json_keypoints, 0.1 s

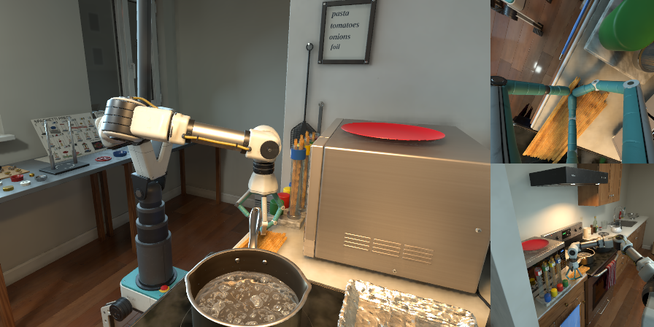R 640 -227 911, 0 0 -100, 100 -3 0, 4, tips 0 -11 165, 4 5 168, -6 4 165. Base. Camera 949 -994 1384, -41 86 -29, 90 44 2
{"arm": {"points": [639.6, -227.0, 1030.8, 627.9, -226.7, 910.7, 651.6, -227.5, 910.8], "thumb": [0.0, -10.9, 165.0], "index": [3.9, 5.2, 167.8], "middle": [-6.3, 3.9, 165.2]}, "base": [0.0, 0.0, 0.000]}

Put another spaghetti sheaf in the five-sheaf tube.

{"arm": {"points": [639.0, -227.6, 1028.5, 629.4, -226.8, 908.5, 649.4, -227.4, 908.5], "thumb": [0.0, -5.1, 162.3], "index": [-4.1, -2.3, 160.8], "middle": [-0.4, -0.1, 161.4]}, "base": [0.0, -0.1, 0.000]}
